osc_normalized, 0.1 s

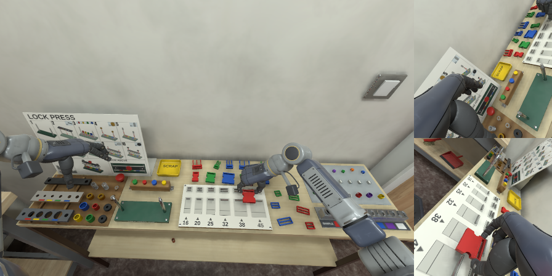R 465 -138 863, 0 -1 -100, 2 100 -1, 26, tips 15 19 124, 15 75 125, 6 45 62, -10 42 56, -22 42 51. L 408 366 1044, 0 0 -100, -87 50 0, 96, tips 15 12 123, 21 -106 124, 4 -106 125, -13 -107 122, -28 -104 102. Base. Camera 115 5 1482, 71 3 -70, 5 -100 0

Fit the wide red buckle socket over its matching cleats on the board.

[-0.036, 0.050, -0.034, -0.002, 0.000, 0.029, 0.78, 0.000, 0.000, 0.000, 0.000, 0.000, 0.000, 0.000, 0.000, 0.000, 0.000, 0.000, 0.000, 0.000, 0.000, 0.000, 0.000, 0.002, -0.001, 0.000, 0.000, 0.000, -1.00, 0.000, 0.000, 0.000, 0.000, 0.000, 0.000, 0.000, 0.000, 0.000, 0.000, 0.000, 0.000, 0.000, 0.000, 0.000, 0.000, 0.000, 0.000]
